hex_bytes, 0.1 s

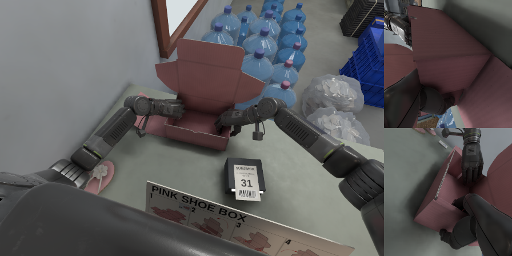R 140 633 395, -5 100 2, -93 -5 36, 27, tips 15 29 123, 21 70 125, 4 72 125, -12 74 122, -27 72 109. L -68 633 508, 11 73 68, -98 -5 21, 0, tips 16 -39 124, 22 -52 126, 4 -51 125, -13 -50 123, -28 -49 110. Base. Head 17 56. Camera 667, 0 83 55, 100 0 0

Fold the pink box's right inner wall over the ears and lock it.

7FF7EE804800800800E858008008008007F17FC8007F27FB8008008008008008007F88037F5800800800FFC800800800800800800800800800800800800800800800800800800800800
